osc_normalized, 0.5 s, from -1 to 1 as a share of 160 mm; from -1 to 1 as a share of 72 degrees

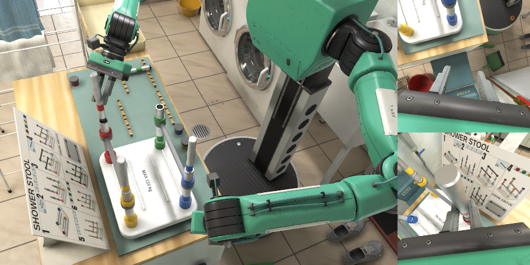R 718 -95 1176, 59 39 -71, 55 -83 0, 18. L 642 363 1098, -19 -26 -95, -81 58 0, 50. Base. Camera 921 592 1906, -40 -48 -78, -82 56 8

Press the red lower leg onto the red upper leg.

[0.006, 0.017, -0.055, 0.000, 0.000, 0.000, 1.00, 0.000, 0.000, 0.000, 0.000, 0.000, 0.000, 0.09, 0.000, 0.000, 0.000]
